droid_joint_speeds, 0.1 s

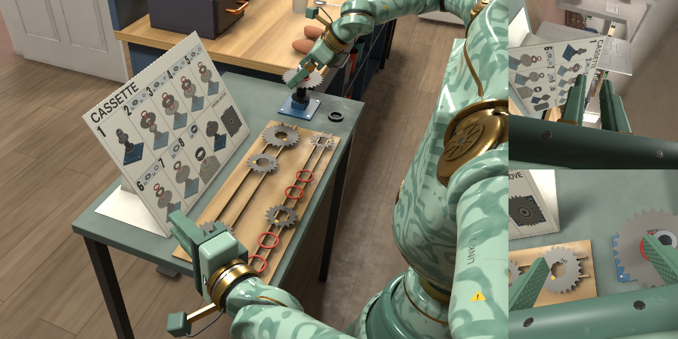R joints 70 72 -74 131 -158 81 38, 473 -291 160, 61 4 -79, 6 -100 0, 110. L joints 38 99 -72 125 -88 -42 92, 439 353 229, 88 -47 -1, 0 -1 100, 17. Torso joints 366. Base. Camera 152 741 734, 30 -70 -64, -92 -40 1

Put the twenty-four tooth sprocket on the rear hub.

[1.41, -0.27, -1.75, -0.01, -0.13, -0.04, 1.10, 0.00, -0.01, -0.05, -0.04, -0.03, 0.00, -0.02, -0.03, 0.84, 0.019, 0.000, 0.000, 0.00]
